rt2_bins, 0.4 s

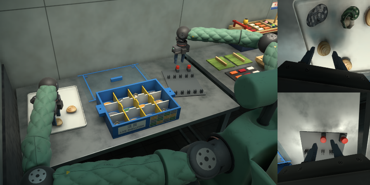R 882 -184 91, 0 0 -100, 0 -100 0, 44. L 666 682 45, 0 0 -100, 91 -41 0, 58. Base. Camera -316 689 929, 71 -34 -61, -41 -91 4

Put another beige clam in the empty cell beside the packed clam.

0 128 128 128 128 128 128 154 128 128 112 128 128 128 138 128 128 128
